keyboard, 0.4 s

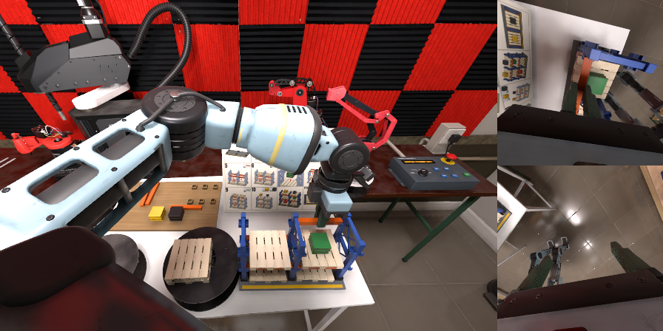R 472 287 -59, 1 100 0, 89 -1 -45, 110. L 183 428 296, 0 100 -6, 1 -6 -100, 12. Base. Head 27 40. Camera 600, 0 64 77, 100 0 0

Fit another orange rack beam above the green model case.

L> f1 i1 z12
